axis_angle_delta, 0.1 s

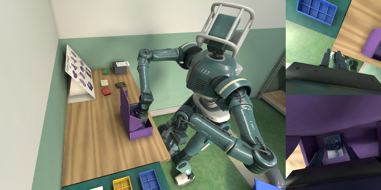R 488 42 40, 26 2 -97, 4 -100 -1, 62. L 388 285 138, 14 2 -99, 14 -99 0, 21. Base. Camera 697 683 832, -27 -73 -63, -95 30 6

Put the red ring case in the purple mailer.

right position: -0.1 -0.2 4.4; rotation: -0.97 0.22 0.08 0.1
left position: 0.0 0.0 0.0
base: 0.0 0.0 0.0
